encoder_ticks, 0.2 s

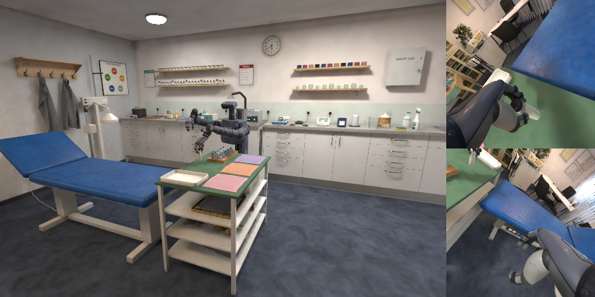R joints 110 73 -73 124 92 -87 37, 436 -273 217, 0 0 -100, 97 26 0, 57, tips 15 11 124, 24 83 125, 6 83 125, -10 40 66, -21 39 60. L joints 90 36 -68 53 69 -70 12, 746 322 125, 0 0 -100, -100 6 0, 20, tips 15 -30 124, 24 -67 125, 6 -65 125, -10 -42 57, -22 -42 52. Torso joints 489. Base. Camera 1876 1905 625, -64 -73 -24, -75 67 -1
3295,2884,1213,3455,3098,1062,2472,57,15,11,124,24,83,125,6,83,125,-10,40,66,-21,39,60,3067,2453,1273,2648,2831,1248,2179,20,15,-30,124,24,-67,125,6,-65,125,-10,-42,57,-22,-42,52,489,0,0,2048

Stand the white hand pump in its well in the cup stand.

3291,2888,1208,3460,3093,1069,2473,57,15,11,124,24,83,125,6,83,125,-10,40,66,-21,39,60,3061,2455,1274,2651,2829,1252,2181,6,16,-44,120,23,-59,124,6,-59,123,-11,-43,56,-22,-41,51,509,0,0,2048
